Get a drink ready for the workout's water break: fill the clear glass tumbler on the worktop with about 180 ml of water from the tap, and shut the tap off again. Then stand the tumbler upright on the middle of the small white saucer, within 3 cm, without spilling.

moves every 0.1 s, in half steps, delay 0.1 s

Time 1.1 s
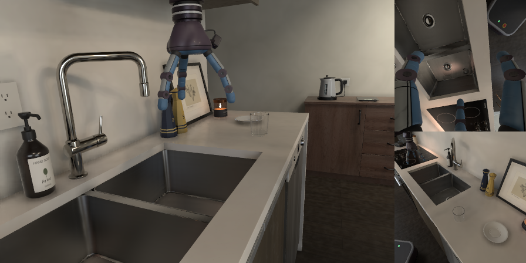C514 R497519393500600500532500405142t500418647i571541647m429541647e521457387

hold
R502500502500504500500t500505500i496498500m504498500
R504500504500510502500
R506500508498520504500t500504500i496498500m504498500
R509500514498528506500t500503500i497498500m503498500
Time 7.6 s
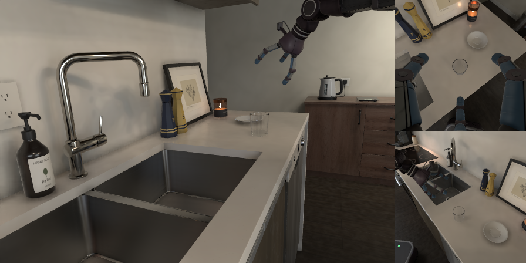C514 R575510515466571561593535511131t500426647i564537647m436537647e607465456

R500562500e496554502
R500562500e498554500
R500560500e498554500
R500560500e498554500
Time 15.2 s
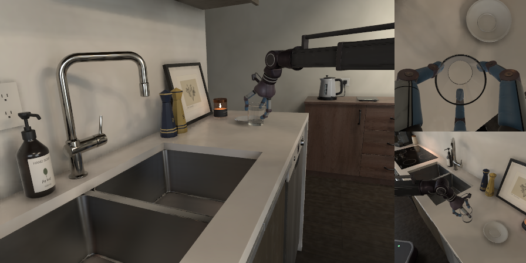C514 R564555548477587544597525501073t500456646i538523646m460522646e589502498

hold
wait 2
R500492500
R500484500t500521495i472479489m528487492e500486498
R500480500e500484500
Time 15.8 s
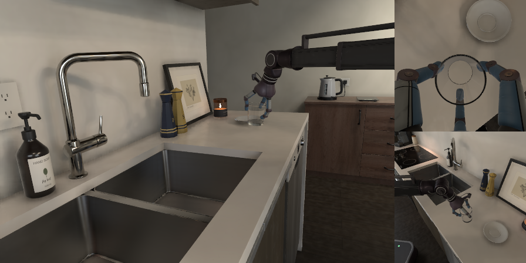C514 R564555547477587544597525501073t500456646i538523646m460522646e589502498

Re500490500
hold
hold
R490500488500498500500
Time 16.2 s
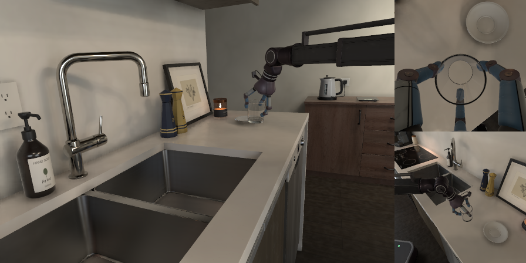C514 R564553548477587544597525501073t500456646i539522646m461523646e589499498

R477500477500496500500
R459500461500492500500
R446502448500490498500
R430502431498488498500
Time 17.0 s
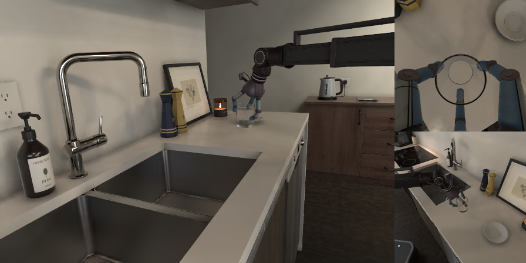C514 R544553529474588540596523512073t500456646i539522646m461523646e573499482

R409502411498482498500i472479489m527486492
R409502411498484498500
R411502411498484498500
R411502409496482500500
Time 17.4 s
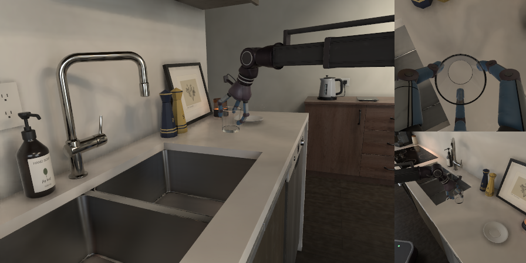C514 R530554515471588537595522521073t500456646i539522646m461522646e563499473

R411502409496482500500
R411502409498482498500
R411502409498484498500
R411502409498482498500
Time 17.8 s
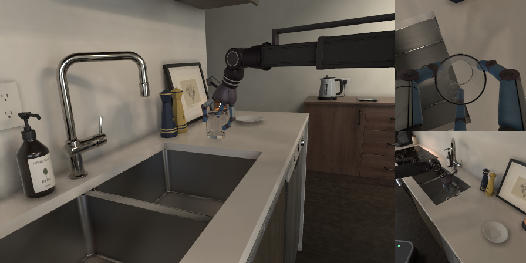C514 R514554498469589532593521531073t500456646i539522646m461522646e551499461

R411502407498482498500
R413502407498482498500
R413502407498484498500
R413502409496484498500
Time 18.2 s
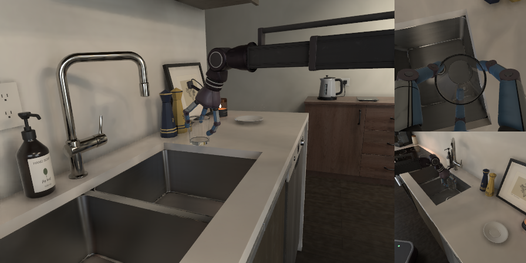C514 R496555479467590528589520542073t500456646i539522646m461522646e534499446

R415502409496484498500
R423502417498484500500i472478489m525486492
R434502430498486500500
R452500446498490500500
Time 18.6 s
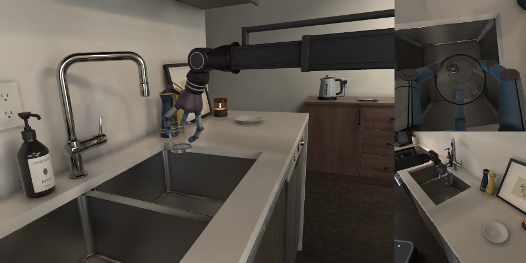C514 R481555464465591523584520550073t500456646i539521646m461522646e522499435

R465500461498492500500
R481500477
R492500490
hold
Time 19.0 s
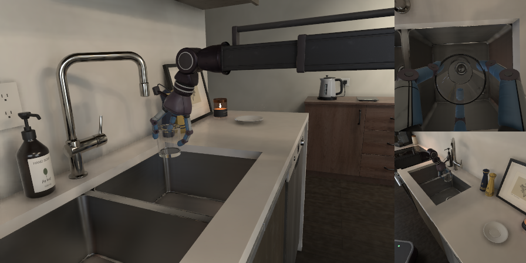C514 R475555457465591521582520553073t500456646i539521646m461522646e518499432

R500500500
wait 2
R500506500e500508498
R500514500e500516498
R502526500t501522495i471479488m524486493e500528498
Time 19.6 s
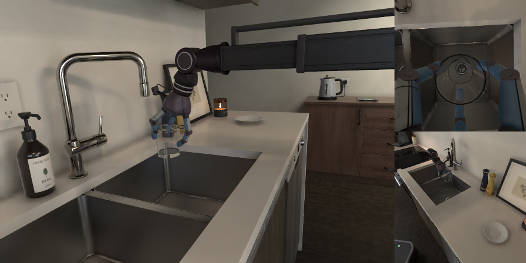C514 R475556457464591520582520553073t500456646i539521646m461522646e518500432

R502536500e500538498
R502546500e500546500
R500556500e496550502
R500566500e492554504
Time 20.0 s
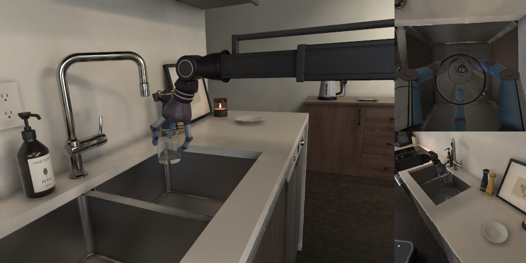C514 R475563457464591521582520553073t500455646i539521646m461522646e518508432

R500566500e492554502
R500564500e494554502
R500562500e498554500
R500560500e500554498
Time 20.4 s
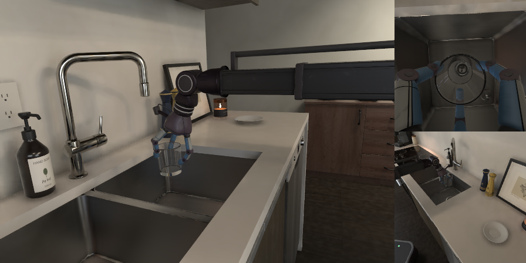C514 R475573457466592520582519553073t500455646i539521646m461522646e517518433

R500564500e498554500
R502564498502500502500e498554500
R502562498i471478488m523487494e498554500
R500562500e500554498
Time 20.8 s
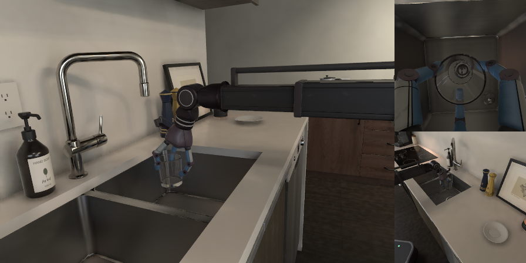C514 R475582457466592520582519553073t500455646i539521646m461522646e517525433

R500562500e500554500
R500560500e500554500
R502562500e500554500
R500564500e498554500
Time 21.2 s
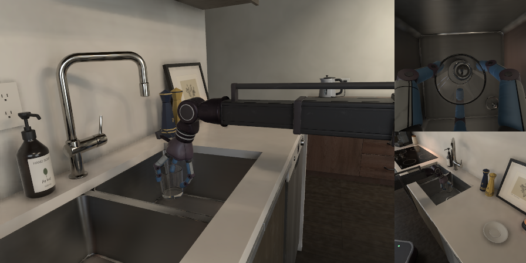C514 R475592457466592520582519553073t500455646i539521646m461522646e517535432

R500560500e500554500
R500562500e500554500
R502562498e500554500
R500562500e500554500
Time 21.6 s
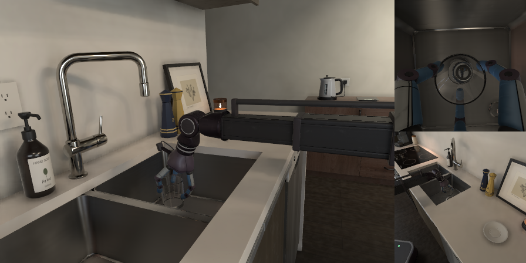C514 R475602457466592520582519553073t500455646i539521646m461522646e517545432

R500562500e500554500
R500556500e502554498
R502548500e508552496
R502534500e506540496
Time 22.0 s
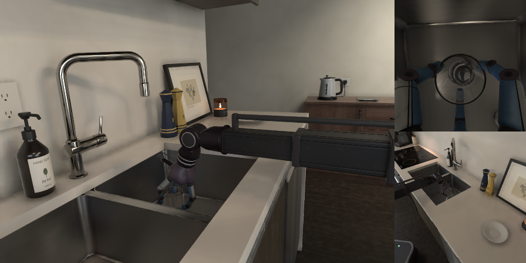C514 R475612457466592520582519553073t500455646i539521646m461522646e517555432

R500520500e502522498
Rt501522495m522487494e500508498
hold
hold
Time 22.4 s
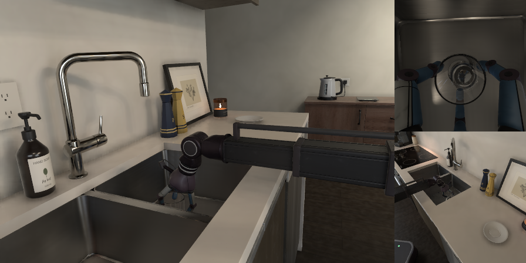C514 R475617457465591521582520553073t500455646i539521646m461522646e518561432

R488498508
R469500517
R447500530
R433500538
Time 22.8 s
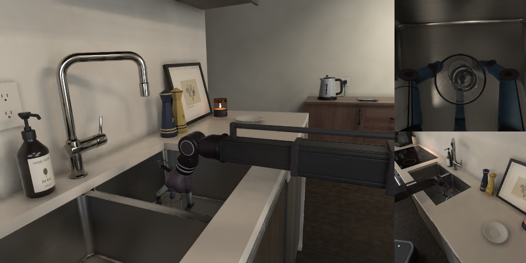C514 R471617459465591521582520553073t500455646i539521646m461522646e516561433

R431498538
R439498534t501523494i471477487m521488494
R453498526
R465498519t501522495i472478488
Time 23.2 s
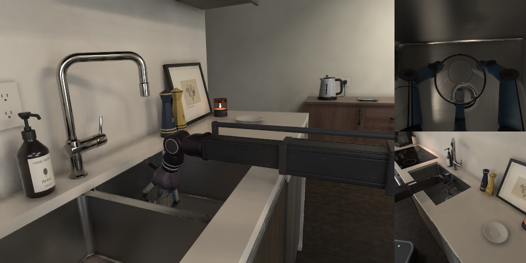C514 R459617465465591521582520553073t500455646i539521646m460522646e504561440

R482498511
hold
R500498500
hold
hold
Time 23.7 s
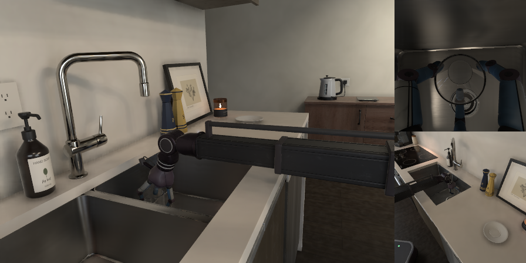C514 R456617467465591521582520553073t500455646i539521646m460522646e500561442

hold
R500500500
R500502500
R500506500
R500508500t501522495i472477488m520489495
R500508500
R500508500e502512498
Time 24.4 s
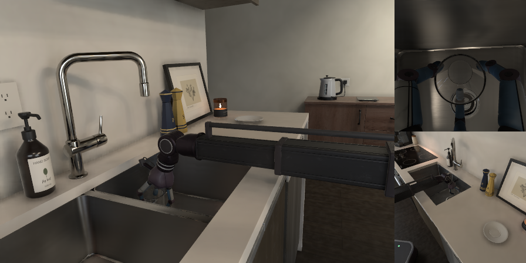C514 R456618467465591521582520553073t500455646i539521646m460522646e499562442

R502510500e502512498
R502510498e502514498
R502510498e502514498
R500498500e500498500
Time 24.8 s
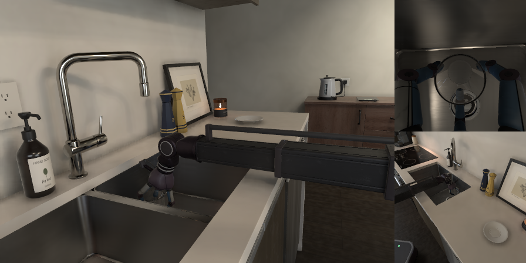C514 R456619467464591521582520553073t500455646i539521646m461521646e500563442

hold
Rt501522495i472479489
Rt501523494i472479488
hold
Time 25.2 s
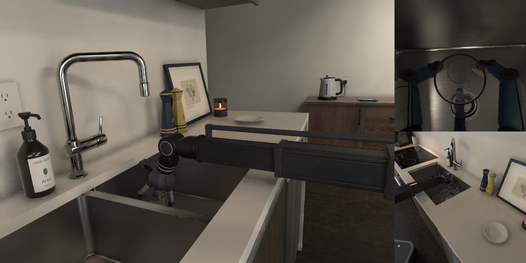C514 R456619467465591521582520553073t500455646i539520646m461521646e500563443

Rt501514498i482486495m512494498
Rt500502500i497497500m502499500
R502500498t500499500i501500500m499500500
R502500498t500499500i501500500m499501500
R504500498t500498500i501500500m499501500
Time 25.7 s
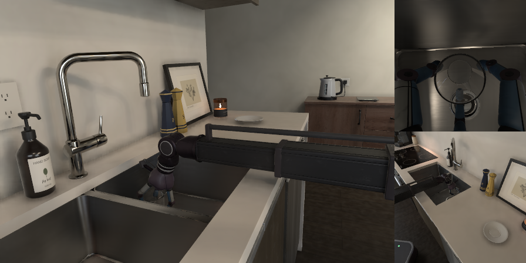C514 R456619467465591521582520553078t500453646i541522647m459522646e500563442

R504500498t500498500i502500500m498501500
R508500496t500493500i506504500m494504500
R516500491t500488500i512509500m490507500
R531500483t500485500i514510500m486509500
